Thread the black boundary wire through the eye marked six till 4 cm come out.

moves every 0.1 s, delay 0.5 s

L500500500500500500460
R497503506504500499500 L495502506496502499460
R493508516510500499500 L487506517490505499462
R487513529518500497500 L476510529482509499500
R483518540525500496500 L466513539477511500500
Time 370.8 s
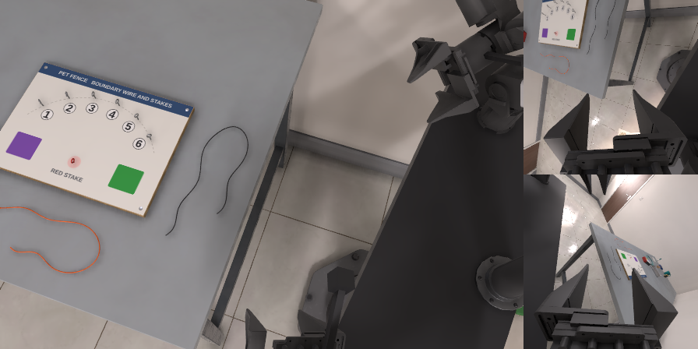C567 R560661354417525450447437556075 L501665273464583542592538503075

R482521546528498495500 L462516545474513500500
R482523550530496494500 L463519548473515500500
R481524551529494493500 L465521547472517501500
R479525553530493493500 L466520546471518502500
R478526553529491492500 L467520544470519502500
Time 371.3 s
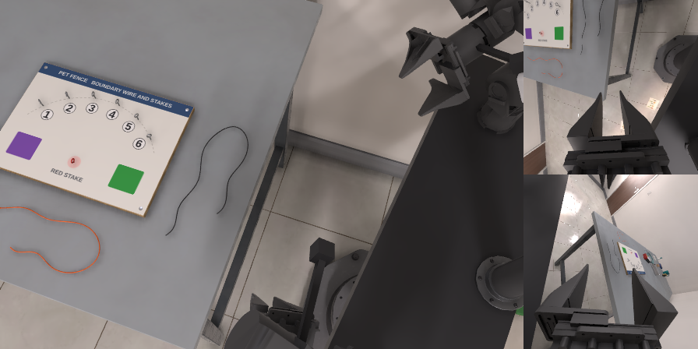C567 R557665362419537455444429542075 L495669282471592527593534485030

R478526550528489491500 L469520541471520502500
R479524546526488491500 L470522540471521503500
R481520541523488492500 L469524541473520503500
R484515534519490494500 L474530537478516502500
R486511528515492496500 L480535528485510501500
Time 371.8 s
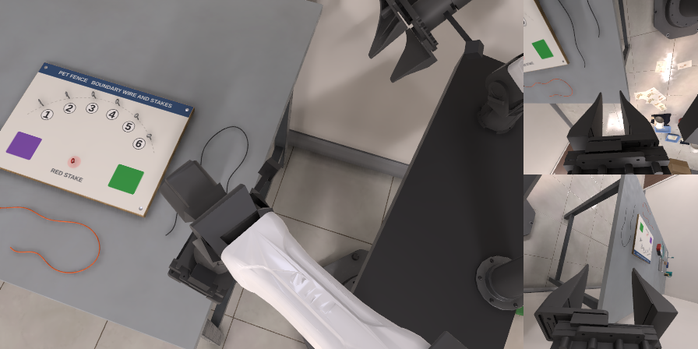C567 R549677385430565470432426500075 L477677305469595491583522448030

R488508522512494498500 L487535520491505500500
R489505517509496499500 L490529514
R491502512 L493521510
R492501510 L497514506
L499509502
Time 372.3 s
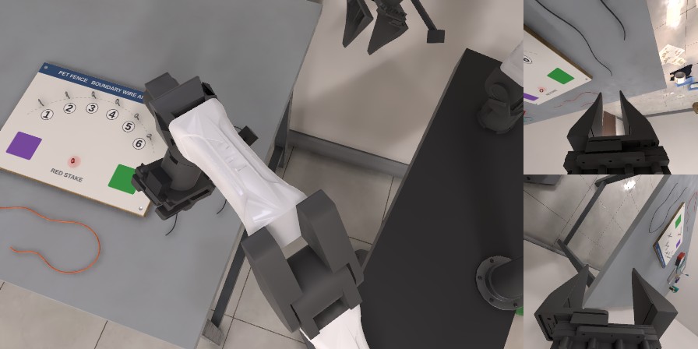C567 R543686401445582481425442467075 L462688323458585467565502424030

hold
hold
L498514497498499500488
L495522494499497499500
L496530494499497499500
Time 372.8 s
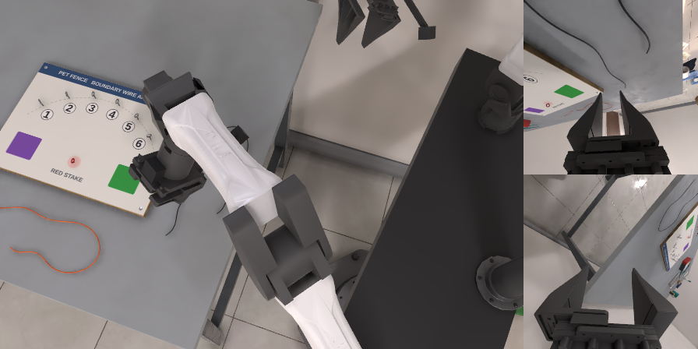C567 R541687404448584484425446462075 L459696328458584466564501423030

L497533492498497499500
L498532492
L499528492498498499500
L499521494498498499500
L499517496
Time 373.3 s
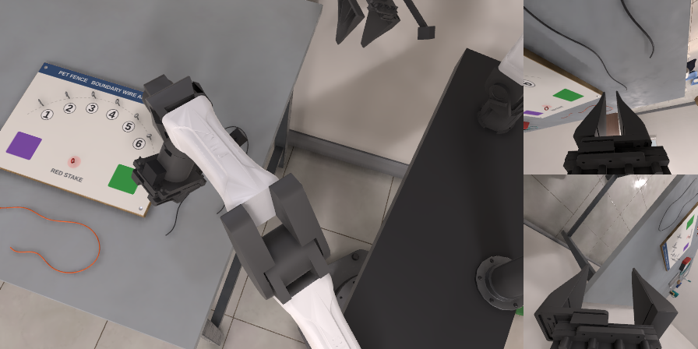C567 R541687404448584484425446462075 L458701328458584465565501424018

hold
hold
L500515496498499499497
hold
L499516496498498499497
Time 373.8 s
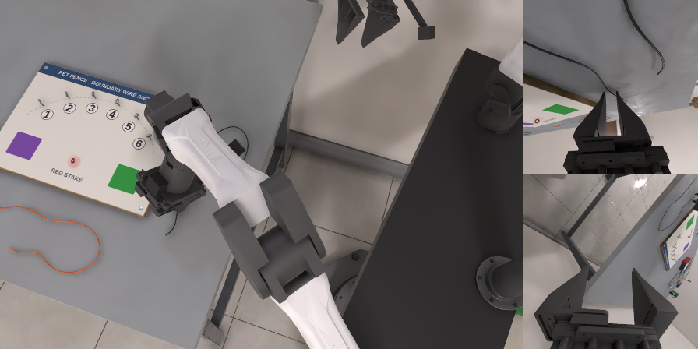C567 R541687404448584484425446461075 L458708326459584464567500425018

hold
L499516497499499499497
hold
L499516496498499499497
hold
L499516496499499499497
hold
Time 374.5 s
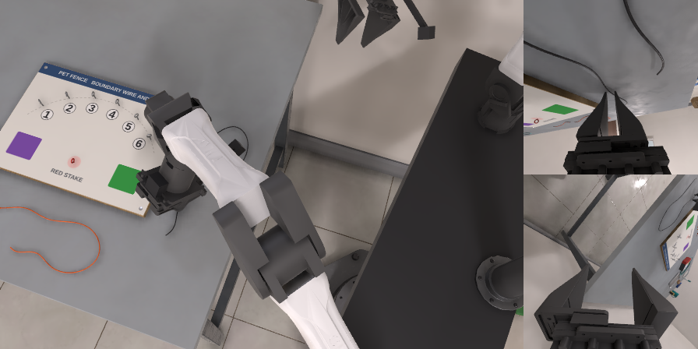C567 R541687404448584484425446461075 L458707326460584464567500426011

hold
hold
hold
hold
hold
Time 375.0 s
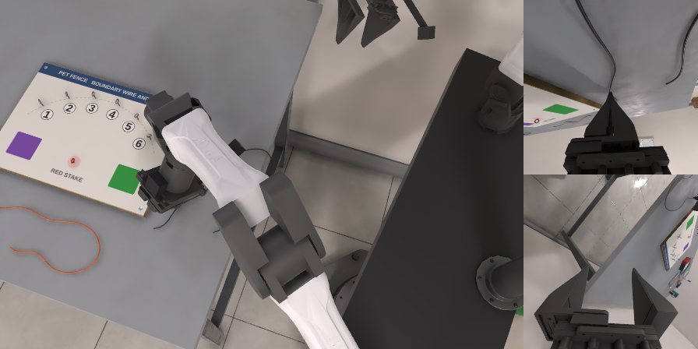C567 R541687404448584484425446461075 L457707326459584464567500425000

hold
L498505497497499502500
L497494498495500505500
L495482502493507508500
L495476509493515508500
L498481513493523505500
L497484515495528503500
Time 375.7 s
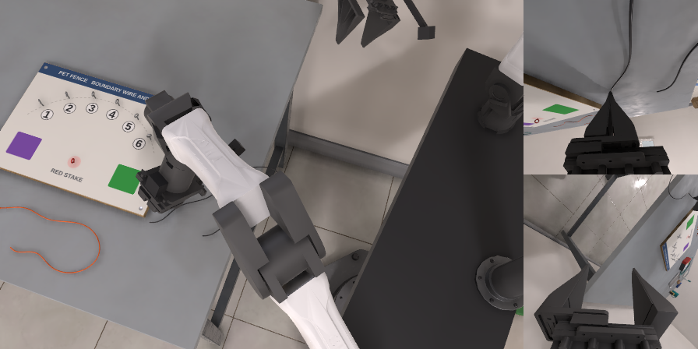C567 R541687404447584484425446461075 L458707326459584464567500425000

L495485515496529502500
L494485515496529501500
L494488514495529501500
L497491513493529501500
L498494513492529502500
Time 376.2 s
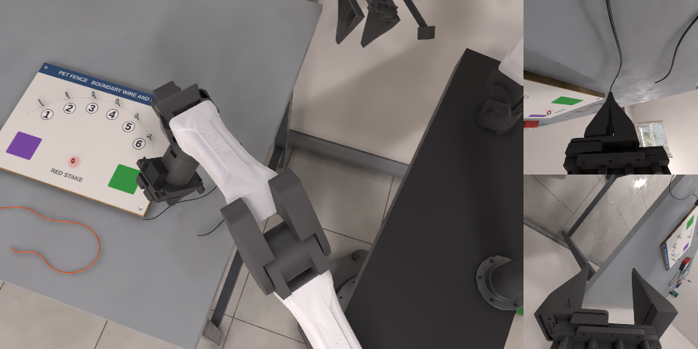C567 R541687404447584484425446461075 L456702328445576465549495413000

L499494515492528502500
L499493515491528503500
L498492515490528504500
L498491515490528505500
L498492515490526506500
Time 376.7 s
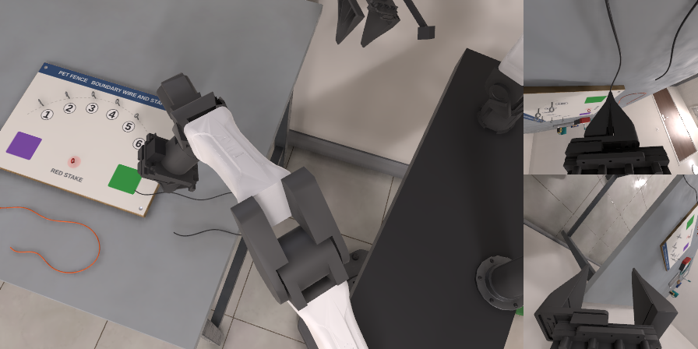C567 R541687404447584484425446461075 L454700333433573486503484401000

L498492515490523505500
L499494514491520504500
L500498515493516502500
L501503514494511500500
L501508512494506498500
